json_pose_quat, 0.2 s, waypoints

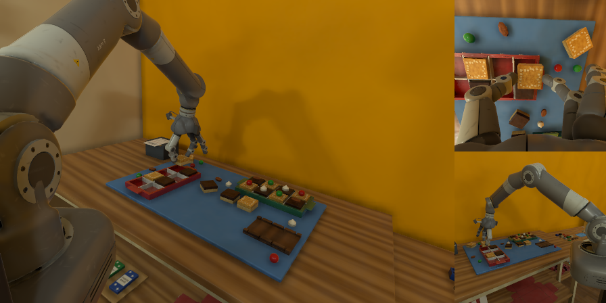R 746 -149 91, 14 11 -98, 75 -65 4, 48, tips 0 -37 176, 30 110 168, 0 35 178, -30 110 168. Base. Camera -200 -232 437, 94 -10 -32, -8 -99 9
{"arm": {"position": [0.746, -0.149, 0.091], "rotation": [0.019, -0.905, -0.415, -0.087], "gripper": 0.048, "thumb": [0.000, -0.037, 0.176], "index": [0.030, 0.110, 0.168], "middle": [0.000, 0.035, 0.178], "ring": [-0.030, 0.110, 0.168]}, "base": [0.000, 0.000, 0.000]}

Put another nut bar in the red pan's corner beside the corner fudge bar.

{"arm": {"position": [0.741, -0.139, 0.079], "rotation": [0.023, -0.905, -0.416, -0.084], "gripper": 0.034, "thumb": [0.000, -0.034, 0.175], "middle": [0.000, 0.029, 0.176]}, "base": [0.000, 0.000, -0.001]}
